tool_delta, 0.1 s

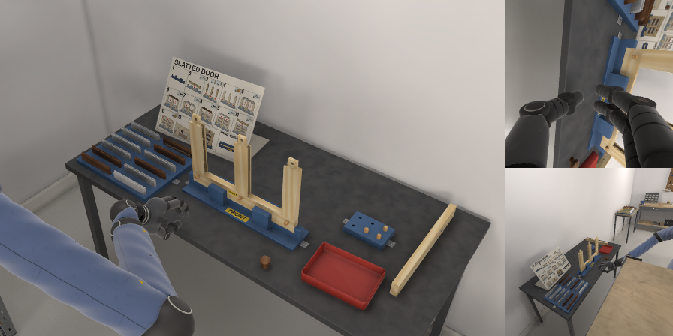R -229 1272 1278, 45 66 60, 31 -75 59, 17, tips 0 -20 177, 15 19 178, -15 19 178. Base. Camera 1331, 0 64 77, 100 0 0

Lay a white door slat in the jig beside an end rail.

R530511507510505460501t500499500i500499500m500500500 B500500500
